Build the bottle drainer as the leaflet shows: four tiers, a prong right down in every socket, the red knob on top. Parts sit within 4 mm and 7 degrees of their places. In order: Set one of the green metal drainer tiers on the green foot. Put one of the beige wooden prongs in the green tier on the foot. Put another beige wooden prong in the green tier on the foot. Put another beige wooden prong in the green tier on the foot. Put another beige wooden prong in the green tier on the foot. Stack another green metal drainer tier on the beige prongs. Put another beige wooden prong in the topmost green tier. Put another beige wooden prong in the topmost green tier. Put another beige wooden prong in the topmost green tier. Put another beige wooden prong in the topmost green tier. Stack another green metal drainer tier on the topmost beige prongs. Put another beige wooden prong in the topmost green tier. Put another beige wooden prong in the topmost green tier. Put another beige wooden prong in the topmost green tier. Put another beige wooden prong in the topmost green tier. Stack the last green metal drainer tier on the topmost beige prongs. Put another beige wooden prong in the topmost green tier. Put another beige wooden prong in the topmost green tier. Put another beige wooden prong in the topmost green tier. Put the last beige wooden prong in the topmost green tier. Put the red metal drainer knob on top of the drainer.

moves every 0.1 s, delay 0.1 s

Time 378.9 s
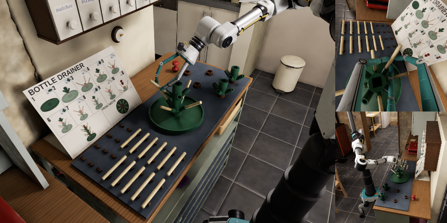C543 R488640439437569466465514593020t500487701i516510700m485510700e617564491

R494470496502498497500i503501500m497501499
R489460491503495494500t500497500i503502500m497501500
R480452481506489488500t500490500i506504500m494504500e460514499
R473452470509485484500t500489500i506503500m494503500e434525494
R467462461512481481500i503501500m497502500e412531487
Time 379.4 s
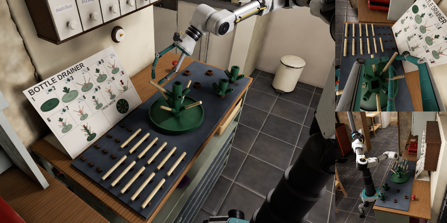C543 R485629437443574466463513592030t500482700i520512700m480511700e613564491

R464479456514480481500t500498500i500499500
R462503453516480481500m501499500
R461524451517480482500
R462542452518481484500
R465555455518481487500
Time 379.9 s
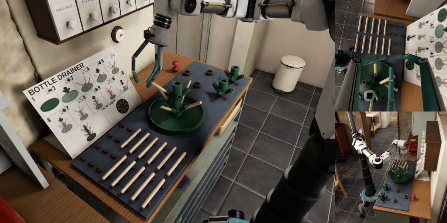C543 R472625421473591470442510581039t500475700i523513700m477513700e573576480

R469563460518482489500
R474567464518482490500e443515445
R478566470517484492500e453514448
R483563475515485494500e463514452
R488552482511489497500e476514463
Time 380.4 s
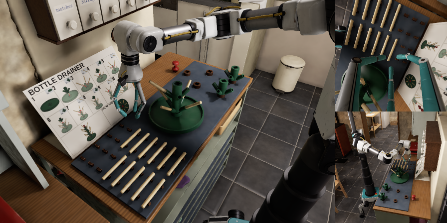C543 R461650406496599489423504564038t500475700i523513700m478513700e544583457

R493540488508492498500
R497527494
R500517497
R500509498
hold
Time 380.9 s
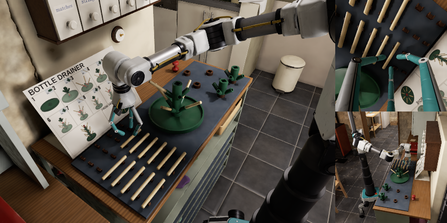C543 R457667402501600500417501555038t500475700i523513700m478513700e538588446

hold
R501499499
hold
hold
hold
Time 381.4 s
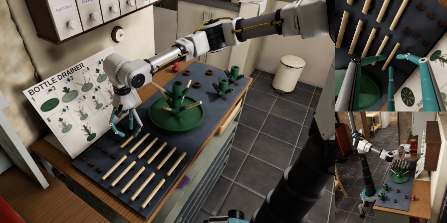C543 R457669402500600500417500555038t500475700i523513700m478513700e538588445

R501504499
R502510499500499501500
R502517499
R502519499
R501515499
R501510499
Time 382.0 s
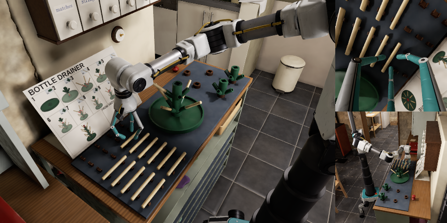C543 R457673402500600500416500555038t500475700i523513700m478513700e539591445

hold
hold
hold
hold
Rt500507501i493496500m507496500
hold
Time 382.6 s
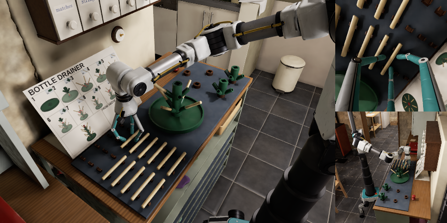C543 R458676402500600500416500555038t500475700i523513700m478513700e539592444

Rt500508500
Rt500509499
hold
hold
Rt500505499i499499499m501499499
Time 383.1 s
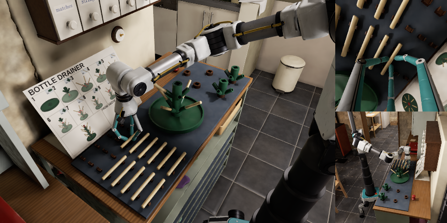C543 R458676402500600500416500555020t500487700i516509700m484509700e539592444

Rt500507498i499499498m501499498
Rt500509497i498498498
Rt500510496m501498498
Rt500510496i499497500m500497500
Rt500510496i499496500
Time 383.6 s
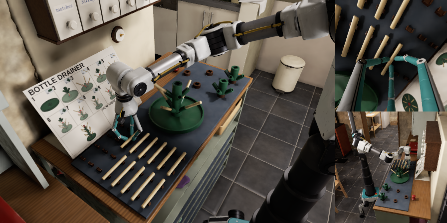C543 R458676402500600500416500555018t500489700i515510699m485510698e539592444

hold
hold
R500493499
R500486500
R503474501498499501500
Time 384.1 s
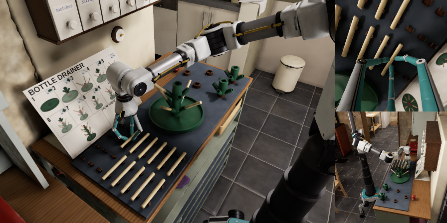C543 R458676402500600500416500555018t500490699i515510699m485510699e539592444

R509464502496496501500t500498502i501497500m500497501
R516452504493493502500i501495500m500495501e515482532
R524444506490489502500t500498502i501494500m500494500
R532439510486485503500t500502500i500495500m500494499
R539438513482482503500t500506499i500497500m500496499
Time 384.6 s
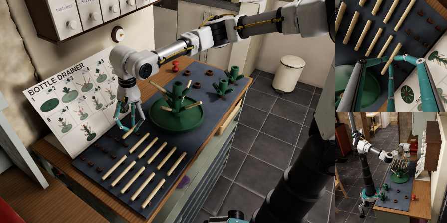C543 R461661403498600494413501549020t500486701i516507700m485508700e543586454

R546442515480480502500t500509497i499500500m500499499
R552449517478478501500
R557460518477476499500
R559469519476474498500
R559477519475473497500
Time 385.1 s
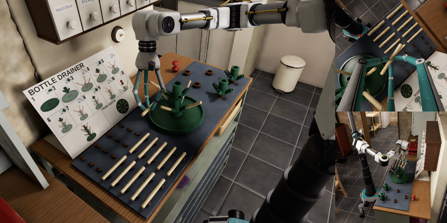C543 R480639408500594467403508522019t500488701i515509700m484508699e562579473

R556481518474472496500
R549486516475473494500
R540489513478476494500
R528497511483480494500
R519502510487485495500
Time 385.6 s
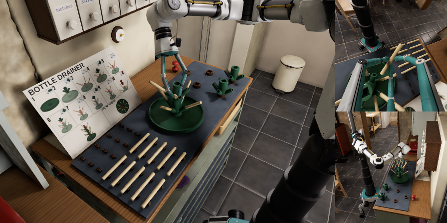C543 R503630414522578441403514481019t500488700i515509700m484508699e575577481

R511507507e495503497
R506508505496495498500
hold
hold
R501500499
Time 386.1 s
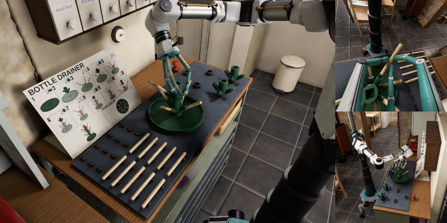C543 R508632418534569436407515466019t500488700i515509700m484508699e574579480

hold
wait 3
R500501501501499501500
R499504502501498502500
R499506504501498502500
R499506504501499502500
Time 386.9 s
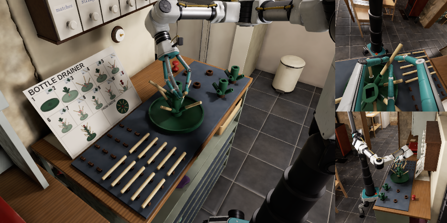C543 R508633418534570437407514465019t500488700i515509700m484508699e574579480

R500506506
R500506506
R500508508
R499508508
R499509508
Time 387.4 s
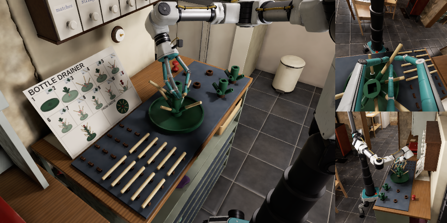C543 R508636421534570438407513465019t500488700i515509700m484508699e574580480

R499508507
R500506506
R500504505
R500503503
hold
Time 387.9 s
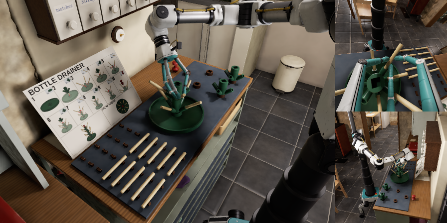C543 R507640425534571438407513465019t500488700i515509700m484508699e574580479

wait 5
Rt500501499i500500499m500501500
R500498499t500501500i500500501m500500501
R499492498500499500500t500499500i501500500m499500500
R497485496501497500500t500498500i502500500m498500500
R490480489503491502500t500498500i502501500m497501500
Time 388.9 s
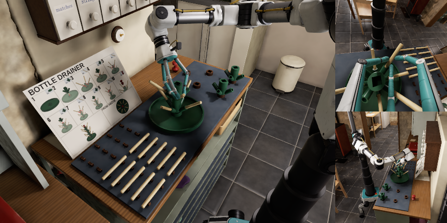C543 R507640425534571438407513465020t500487701i516510701m484509700e574581479

R483480481506483503500t500496500i503502500m496502500e462489485
R475486472508474505500t500489500i507504500m493505500e445481476
R469491465510467507500t500490499i506503499m493504500e433471468
R466497460510462509500i503501499m497502500e432464462
R465501457510460511500i499499500m501500500e435462457
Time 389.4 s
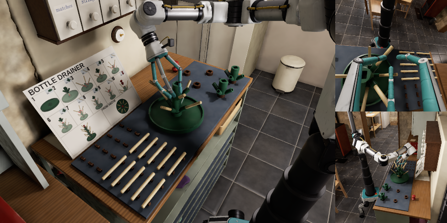C543 R500634419544576453419512443039t500476700i523514700m477513700e558575472

R465506456508460512500i499499500m502499500e440467452
R464509455507461513500m502499500e448471450
R464512455505461514500e455481449
R463514454504461515500e462490449
R463517454502461515500e468499450
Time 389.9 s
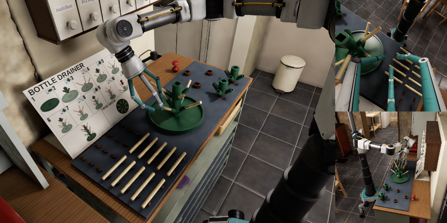C543 R485638404547587488460510409038t500474700i522513700m478513700e533562452

R463519454500462515500e473505452
R463520455498462514500e479506456
R465521456497461514500
R467522459495461514500
R469524461494460513500
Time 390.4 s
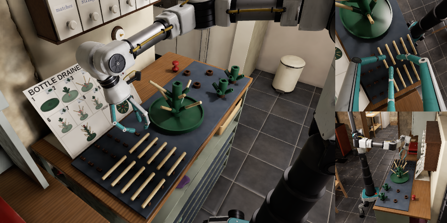C543 R468646387529595509512506401038t500474700i522513700m478513700e522563432

R471525465492460513500
R473526468491460512500
R475526472490462510500
R478527475490465508500
R483526481491471506500
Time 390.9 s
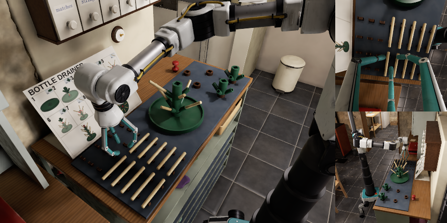C543 R455657372507599509563502422038t500474700i522513700m478513700e520569423

R488525486493478505500
R493519491495486503500
R497514495
R499508497499497501500
hold
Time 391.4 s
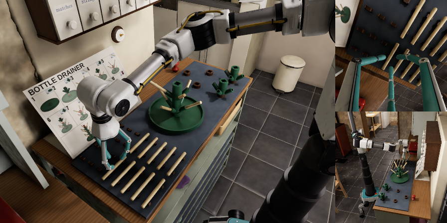C543 R449667366501600500583500444038t500474700i522513700m478513700e521574420

hold
hold
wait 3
R502505499
R502512499
R502518499
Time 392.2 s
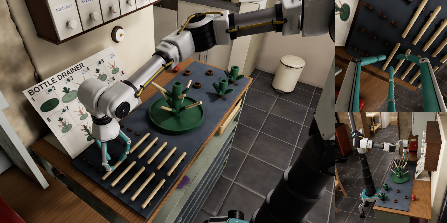C543 R449668366500600500584500445038t500474700i522513700m478513700e521575420

R501520499
R501515499
R501510499
hold
hold
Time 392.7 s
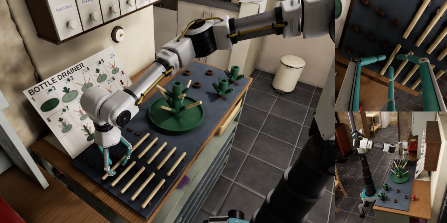C543 R449675366500600500584500445038t500474700i522513700m478513700e521579418

hold
hold
Rt500506501i493496500m507496500
hold
Rt500507500
Rt500509499
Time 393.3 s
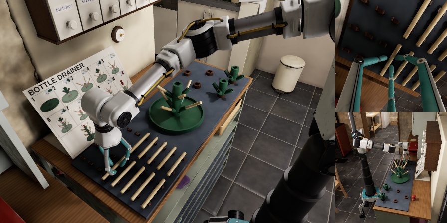C543 R449676366500600500584500445025t500480701i516509700m484509700e522579418

Rt500508499
hold
Rt500505500
Rt500507499i500499500m499499499
Rt500508498i500498500m499498499
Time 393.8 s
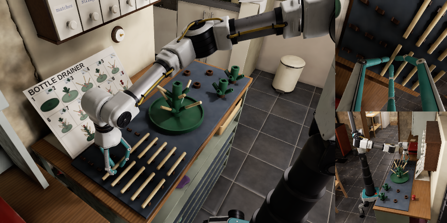C543 R449676366500600500584500445019t500488700i515510700m485510700e521579418

Rt500508497i501497499m499497499
Rt500508496i501496499m500496499
R501499498i501494499m500495500
hold
hold
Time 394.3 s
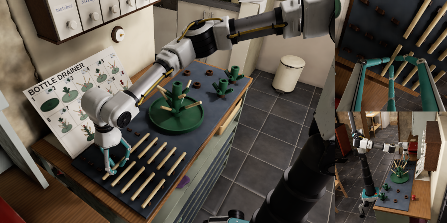C543 R449676366500600500584500445019t500489699i516510699m484510699e522579418

R501492499
R502484501
R504473506502498500500
R508464513504496499500
R514455523507494498500
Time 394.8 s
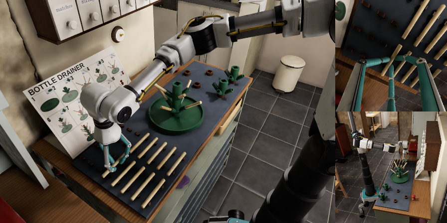C543 R449671367500600501584500446019t500489699i516509699m484510700e521577420

R519449533509491497500e502469530
R524446541511489497500e505463536
R528446548513487497500
R531448552514487497500
R532450555514486497500
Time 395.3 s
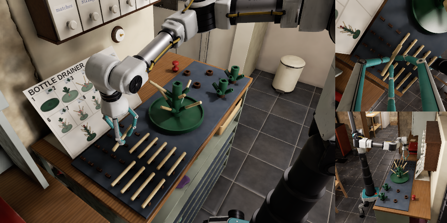C543 R458651384501599515591505458019t500489699i516509699m484510700e523565433

R534453557514486497500
R535456559514486497500
R536460561514487498500e527472542
R537464563514487499500e534474545
R538469565514487500500e538478546
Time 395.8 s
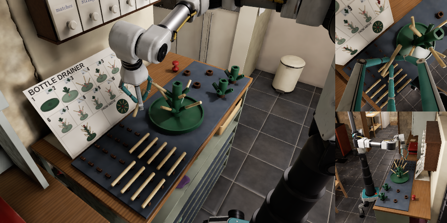C543 R471632410498594534597509479019t500489699i516509699m484510700e531552451

R539473566514486500500e543482545
R540479567514485500500e549487546
R541485567515484501500e554492545
R541493567516483502500
R541501566517482503500
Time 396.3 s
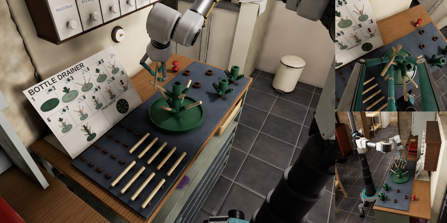C543 R486623439488586550599513502019t500489699i516509699m484510700e550545471

R539511561517482503500
R536518553516482504500
R529523539514485504500
R521524524510489503500
R513520511507493502500
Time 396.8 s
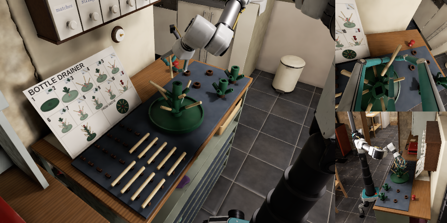C543 R498628463470572562595515529019t500489699i516509699m484510700e574549485

R506515502
R503508498
hold
hold
hold
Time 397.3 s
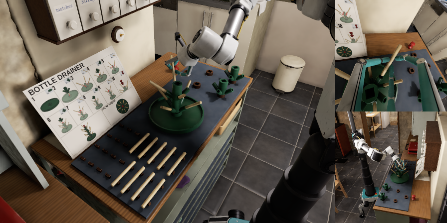C543 R501633465466569564593515534019t500489699i516509699m484510700e578553486

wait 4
R500499498499500501500
R500501497498500501500
R500502496
R501503495
R501504493
R502506491
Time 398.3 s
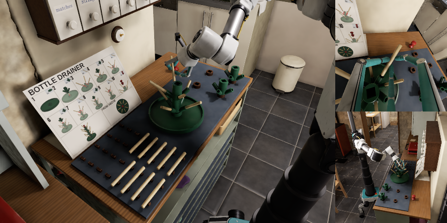C543 R500634464466570562593516533019t500489699i516509699m484510700e578553487

R503508490
R503509489
R503508489
R502507489
R502506491e495502498
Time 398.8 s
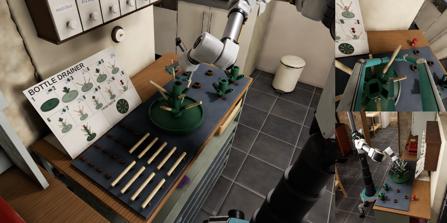C543 R501637461466570562593516533019t500489699i516509699m484510700e575555485

R502505492e495500498
R501503494
hold
R501500497
hold
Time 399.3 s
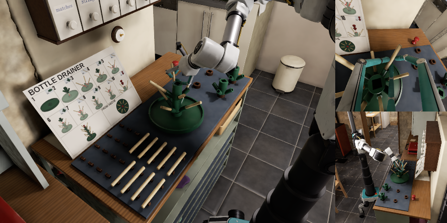C543 R501639459466570562593516533019t500489699i516509699m484510700e572556484

hold
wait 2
Rt500500501i499500500m500499500
R501497499500501500500t500501500i499500500m500500501
R502492499t500499500i501500500m499500500
R501484498499501500500t500499499i502500500m498501500
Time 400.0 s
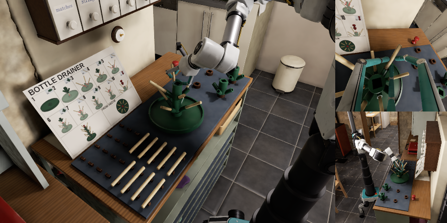C543 R502639458466570562593516533020t500488700i515510699m484510700e572556484

R499473493497503499500t500498499i503501500m497501499
R494463486495507498500t500498500i503501500m497501500
R486457475490513496500t500489500i507504500m493503500
R477457463486517495500i505503500m496502500
R470465452483521495500t500492500i502501500m498501500
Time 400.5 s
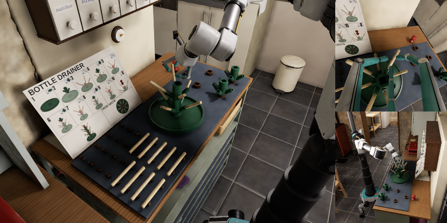C543 R499628454473576560596516523034t500479699i522513699m478513700e570551483

R467477445481522495500
R465496441480522496500e453493469
R464513440480521497500
R465529442481520498500
R467539444482519499500
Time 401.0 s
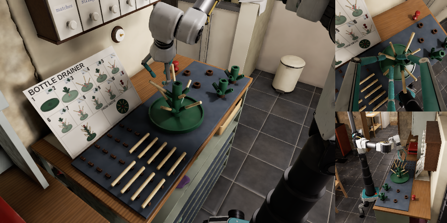C543 R487625430494590542599511489038t500475699i522513699m478513700e550546471

R469547448483518500500
R471551451483518501500
R473554454482518502500
R475555457482518503500
R478554462483516504500e495535486
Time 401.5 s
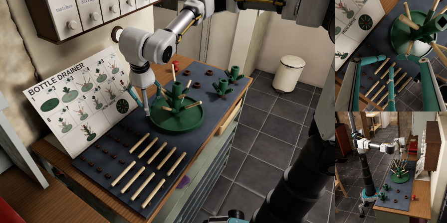C543 R475646408504598519592504461038t500475699i522513699m478513700e537557459

R482551468485515505500
R487543477489511504500
R493535484492508503500
R496524491
R498515495497502502500
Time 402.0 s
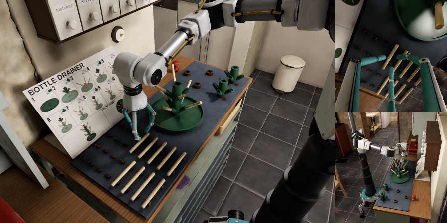C543 R468665396502600501584499445038t500475699i522513699m478513700e536570453

R500507497
hold
R501500499
hold
hold
hold
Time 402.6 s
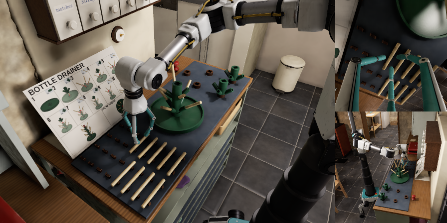C543 R468668396500600499583499445038t500475699i522513699m478513700e536573453

hold
R502505499501500500500
R502512499
R502518498
R501520498501499500500
R501516498
